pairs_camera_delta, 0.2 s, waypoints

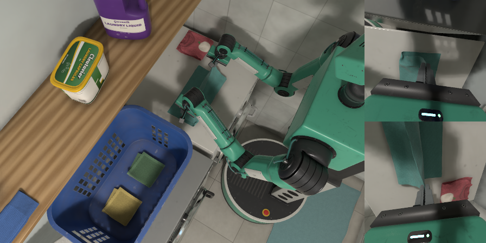R 164 -298 1507, -17 25 95, -89 -46 -4, 2. L 7 -48 1409, -19 24 95, -81 -59 -1, 2. Base. Camera 1403, -2 -36 -93

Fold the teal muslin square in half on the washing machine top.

R: position x=-12 y=-4 z=+15 rotation rx=-1.9 ry=+2.5 rz=-0.9 grip=-2 | L: position x=-13 y=-2 z=+15 rotation rx=-1.8 ry=+2.6 rz=-1.0 grip=-2 | base forward=+0 left=+0 turn_left=+0.0
